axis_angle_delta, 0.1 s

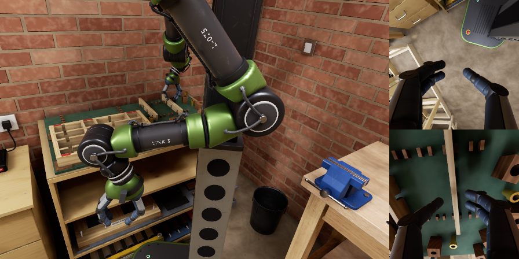R 120 -722 932, 0 0 -100, -82 -57 0, 39, tips 0 -29 145, 12 28 147, -12 28 147. L 133 228 970, 20 3 -98, -97 -15 -21, 32, tips 0 25 145, 12 -24 146, -12 -24 146. Base. Camera -56 673 1513, 1 -87 -49, -100 -6 7

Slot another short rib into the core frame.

right position: 0.0 -0.1 -0.3; gripper: 3.7; thumb: 0.0 0.2 0.0; index: 0.0 -0.3 0.0; middle: 0.0 -0.2 0.0
left position: 0.0 0.0 0.0; thumb: 0.0 0.0 0.0; index: 0.0 0.0 0.0; middle: 0.0 0.0 0.0
